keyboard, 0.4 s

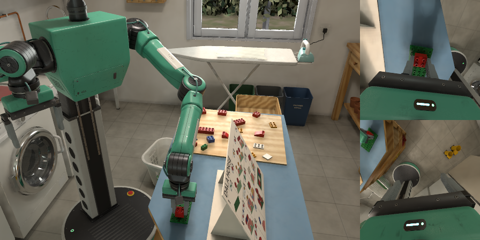R -386 428 671, 0 100 0, -71 0 -71, 110. L -13 808 749, 0 100 2, -98 -1 18, 31. Base. Camera 840, -1 50 86, 100 2 0

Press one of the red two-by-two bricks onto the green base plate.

L> d1 f1 w1 x31
